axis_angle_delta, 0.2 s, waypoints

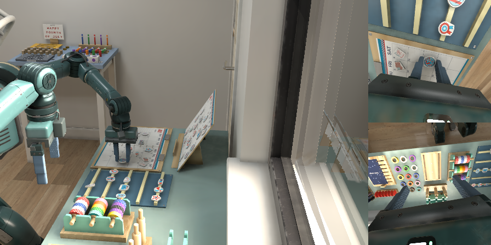R 315 -284 295, 0 0 -100, 0 100 0, 110. L 429 254 17, 0 0 -100, -99 13 0, 30. Base. Camera 576 -1168 795, 5 91 -41, 100 -5 2

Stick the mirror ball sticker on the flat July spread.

right position: 0.0 0.0 0.0
left position: -0.1 0.0 -0.7; rotation: 0.52 -0.77 0.36 0.1; gripper: 2.7
base: 0.0 0.0 0.0
